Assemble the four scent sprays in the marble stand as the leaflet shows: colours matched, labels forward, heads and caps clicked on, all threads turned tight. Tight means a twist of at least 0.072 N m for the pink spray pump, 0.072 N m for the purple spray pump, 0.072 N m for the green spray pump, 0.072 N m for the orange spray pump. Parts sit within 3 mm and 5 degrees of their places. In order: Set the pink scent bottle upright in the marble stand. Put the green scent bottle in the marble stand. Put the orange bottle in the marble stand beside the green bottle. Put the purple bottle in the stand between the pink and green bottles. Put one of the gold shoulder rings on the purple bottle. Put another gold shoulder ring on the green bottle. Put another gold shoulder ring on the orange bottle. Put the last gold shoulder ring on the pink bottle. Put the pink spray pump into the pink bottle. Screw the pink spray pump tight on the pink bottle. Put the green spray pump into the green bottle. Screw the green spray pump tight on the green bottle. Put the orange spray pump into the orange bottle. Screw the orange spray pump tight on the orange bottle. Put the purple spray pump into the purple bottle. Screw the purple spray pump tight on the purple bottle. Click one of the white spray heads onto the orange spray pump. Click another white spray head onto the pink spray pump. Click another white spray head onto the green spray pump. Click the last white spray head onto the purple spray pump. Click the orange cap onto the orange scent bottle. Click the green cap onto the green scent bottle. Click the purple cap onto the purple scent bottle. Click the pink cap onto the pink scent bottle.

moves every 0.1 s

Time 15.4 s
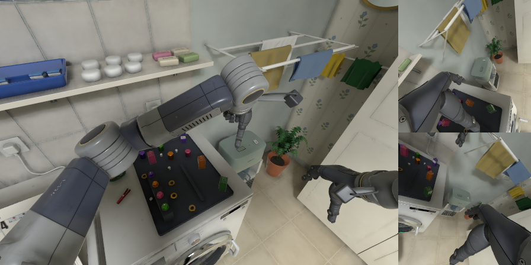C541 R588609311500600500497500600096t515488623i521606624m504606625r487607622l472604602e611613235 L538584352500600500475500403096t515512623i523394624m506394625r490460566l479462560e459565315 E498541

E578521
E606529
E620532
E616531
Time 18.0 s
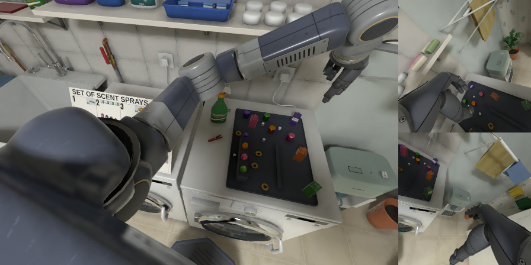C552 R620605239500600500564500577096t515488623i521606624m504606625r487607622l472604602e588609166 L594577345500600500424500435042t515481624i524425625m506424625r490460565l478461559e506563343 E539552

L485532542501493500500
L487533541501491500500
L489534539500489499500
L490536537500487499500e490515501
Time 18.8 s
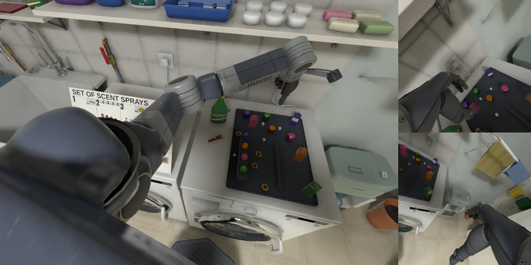C552 R620605239500600500564500577096t515488623i521606624m504606625r487607622l472604602e588609166 L584609378500600500450500414046t515483624i524423625m506422625r490460566l478461559e494578344 E539552

L480542527500488499500
L479542525501489499500
L481541522501490500500e493515496
L484539517500492500500e496512496
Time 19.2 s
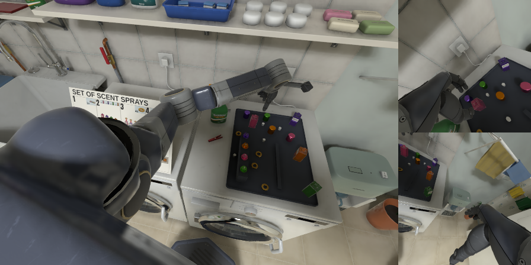C552 R620605239500600500564500577096t515488623i521606624m504606625r487607622l472604602e588609166 L576628390500600500465500406046t515483624i524423625m506422625r490460566l478461559e491587342 E539552

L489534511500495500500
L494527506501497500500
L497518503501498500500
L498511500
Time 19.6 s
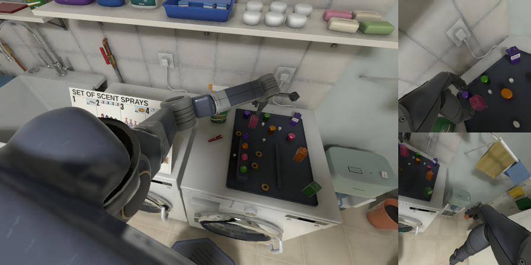C552 R620605239500600500564500577096t515488623i521606624m504606625r487607622l472604602e588609166 L573641394500600500471500404046t515483624i524423625m506422625r490460566l478461559e490591340 E539552

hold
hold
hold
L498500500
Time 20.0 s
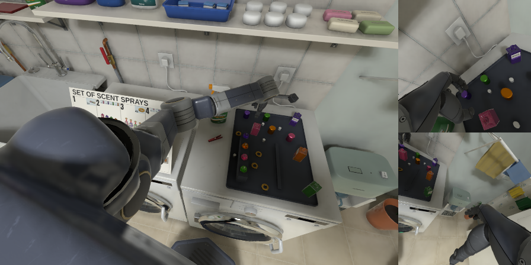C552 R620605239500600500564500577096t515488623i521606624m504606625r487607622l472604602e588609166 L573642394500600500471500404046t515483624i524423625m506422625r490460566l478461559e490592340 E539552

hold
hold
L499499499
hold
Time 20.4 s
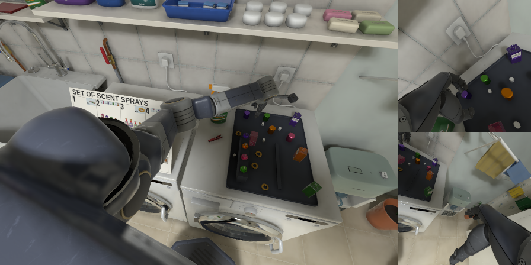C552 R620605239500600500564500577096t515488623i521606624m504606625r487607622l472604602e588609166 L573642394500600500471500404046t515483624i524423625m506422625r490460566l478461559e490592340 E539552

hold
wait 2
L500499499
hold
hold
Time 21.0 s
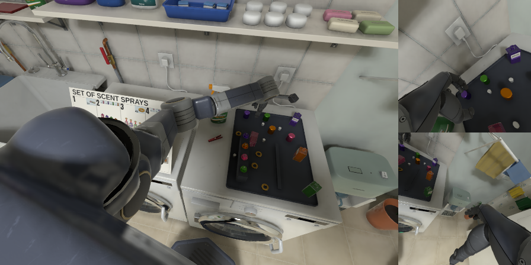C552 R620605239500600500564500577096t515488623i521606624m504606625r487607622l472604602e588609166 L573642393500600500471500404046t515483624i524423625m506422625r490460566l478461559e490592340 E539552

hold
L498500493501501503500t500509500i500492500m500492500
L498500484502503506500t500517500i500484500m500484500
L499501477504504509500t500520500i500482500m500481500
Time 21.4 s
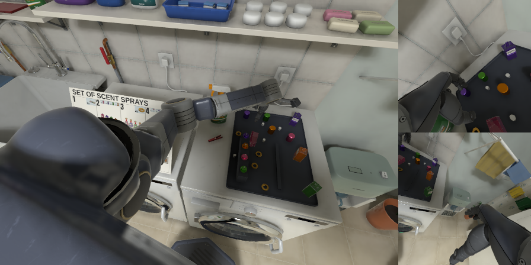C552 R620605239500600500564500577096t515488623i521606624m504606625r487607622l472604602e588609166 L573642389494600503468501405069t515495624i524411626m506411625r490460566l478461559e491592340 E539552

L499501473505505512500i500487500
L499502469505505514500e511496499
L498503468504505514500
L496508471503504510500
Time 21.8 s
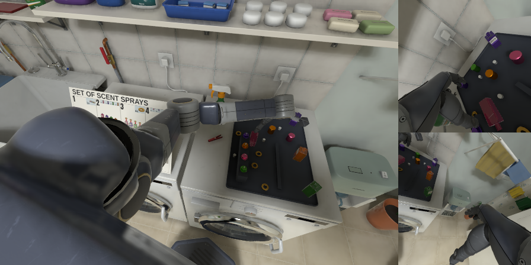C552 R620605239500600500564500577096t515488623i521606624m504606625r487607622l472604602e588609166 L571643377475596511461501408088t515505624i524402626m506402625r490460566l478461559e494591339 E539552

L494515474502503506500
L493515480
L494512487
L496507494
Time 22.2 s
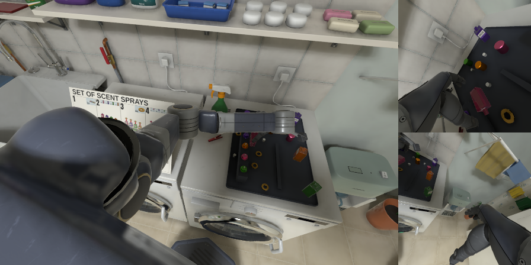C552 R620605239500600500564500577096t515488623i521606624m504606625r487607622l472604602e588609166 L569649369472595513459501409088t515505624i524402626m506402625r490460566l478461559e493595337 E539552

hold
hold
hold
hold
L500504499t500496501m500501500
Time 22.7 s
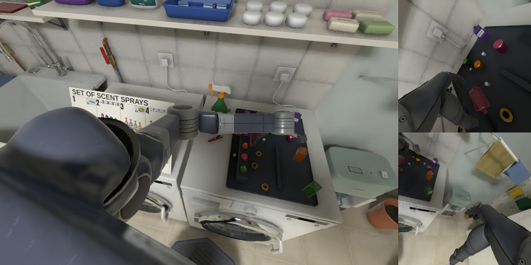C552 R620605239500600500564500577096t515488623i521606624m504606625r487607622l472604602e588609166 L569650369472595513459500409088t515505624i524402626m506402625r490460566l478461559e493596337 E539552

L502509498t500491501i500503500m500504500r500500498l501500499
L503513497t500497501i500501500m500501500r500499500l501500500
L502515497t500494500i500503500m500503500r500500499l500500499
L499515498t500504499i500499500m500499500r500500501l500500501
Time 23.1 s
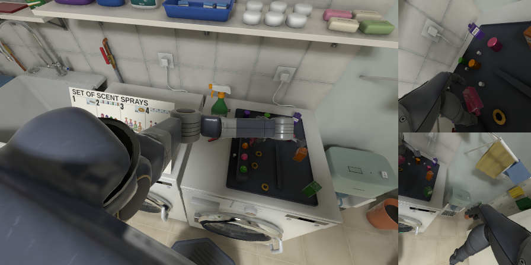C552 R620605239500600500564500577096t515488623i521606624m504606625r487607622l472604602e588609166 L570656368472595513459500409078t515498625i524404626m506405625r490460565l479461559e495598335 E539552

L496514501t500504499
L496512502500500500500e500501499
L496511501
L496508500
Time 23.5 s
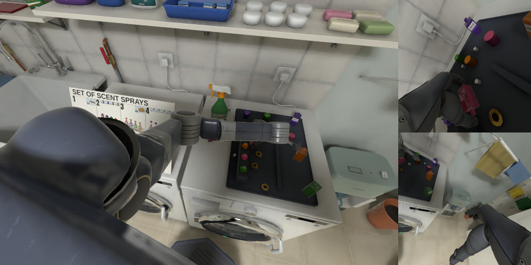C552 R620605239500600500564500577096t515488623i521606624m504606625r487607622l472604602e588609166 L569661369472595513459500409085t515503624i524403626m506404625r490460566l479461560e494599334 E539552

L497506500
hold
L498500500
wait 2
Lt500495500i500503500m500504500
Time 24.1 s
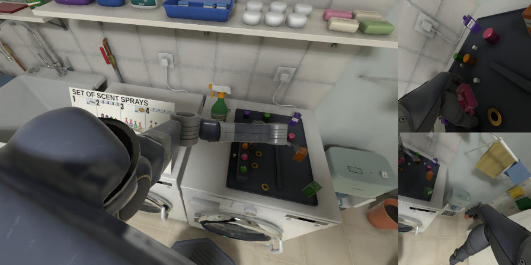C552 R620605239500600500564500577096t515488623i521606624m504606625r487607622l472604602e588609166 L569663369472595513459500409085t515503624i524403626m506404625r490460566l479461560e494600334 E539552

Li500504500m500505500
Lt500495500m500505500
Lt500495500i500503500m500505500
Lt500495500i500503500m500505500
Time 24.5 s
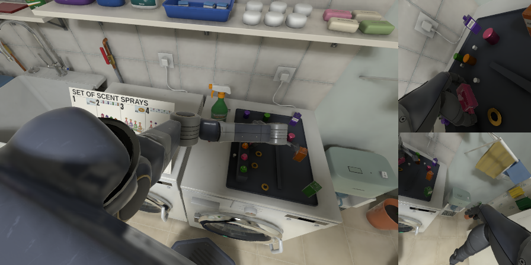C552 R620605239500600500564500577096t515488623i521606624m504606625r487607622l472604602e588609166 L569663369472595513459500409072t515496624i524408626m506410625r490460566l479461560e494600334 E539552

Lt500499500i500503500m500505500
Li500503500m501500500
Li500503500
Li500503500
Lt500495500i500501500m500502500
Lt500486500i500504500m500507499r500500498l500500498
Lt501477499i499509500m499511499r500500497
Lt501475498i499511500m499512498l501500497
